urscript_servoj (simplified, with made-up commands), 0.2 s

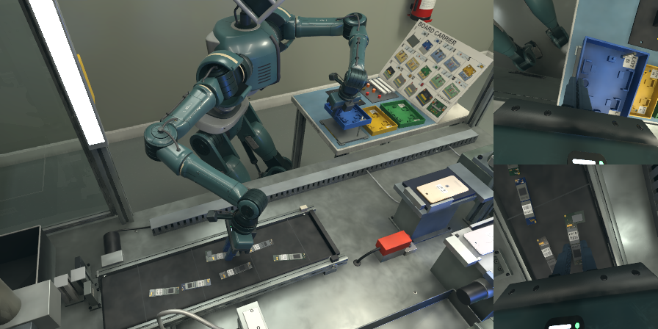R joints 108 97 -121 93 -106 92 140, 264 -622 15, -27 -21 -94, -61 79 0, 19. L joints 96 19 -102 98 105 -96 33, 379 76 72, -24 25 -94, 70 71 1, 2. Torso joints 347. Base. Camera 555 -1099 894, -31 65 -69, 90 43 -1
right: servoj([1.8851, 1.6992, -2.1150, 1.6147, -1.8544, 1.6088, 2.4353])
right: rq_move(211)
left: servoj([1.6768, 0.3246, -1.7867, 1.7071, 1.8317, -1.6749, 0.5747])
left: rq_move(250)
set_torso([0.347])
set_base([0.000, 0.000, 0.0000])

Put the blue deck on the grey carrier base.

right: servoj([1.8841, 1.6983, -2.1170, 1.6126, -1.8537, 1.6054, 2.4347])
right: rq_move(225)
left: servoj([1.6518, 0.3198, -1.8014, 1.7013, 1.8061, -1.6570, 0.5746])
left: rq_move(255)
set_base([0.000, 0.000, -0.0001])
